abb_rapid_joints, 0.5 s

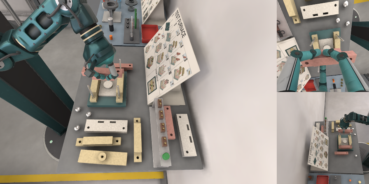R joints -50 -7 130 -31 -95 -137, 297 172 203, -1 0 -100, -100 5 1, 24, tips 0 -15 148, 7 4 152, -33 19 153. Torso joints 811. Base. Camera 564 -36 605, -26 47 -85, 83 56 5
MoveAbsJ [-50.0,-7.3,129.9,-30.8,-95.4,-137.4], vmax, fine, tool0;
g_MoveTo 24.1;
Set_thumb [0.0,-14.9,148.0];
Set_index [7.3,4.2,152.3];
Set_middle [-32.6,18.8,153.0];
Set_torso [811.4];
Set_base [0.0,0.0,0.0];

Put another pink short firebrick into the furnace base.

MoveAbsJ [-44.4,-10.7,125.3,-24.4,-82.4,-144.6], vmax, fine, tool0;
g_MoveTo 9.2;
Set_thumb [0.0,-14.7,147.9];
Set_index [-7.6,-4.6,142.2];
Set_middle [-13.0,8.1,146.3];
Set_base [0.2,0.0,0.0];
